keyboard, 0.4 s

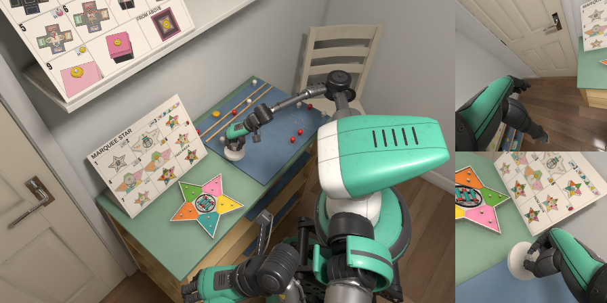R 25 1072 871, 1 100 0, -99 1 12, 4, tips 15 34 124, 15 61 125, 7 45 63, -10 43 56, -22 41 51. L -23 731 207, 0 100 0, 100 0 -4, 96, tips 15 12 123, 21 -106 124, 4 -106 125, -13 -107 122, -28 -104 102. Base. Camera 1158, 0 78 62, 100 0 0

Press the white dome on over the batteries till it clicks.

R> a43 s83 q6 x4
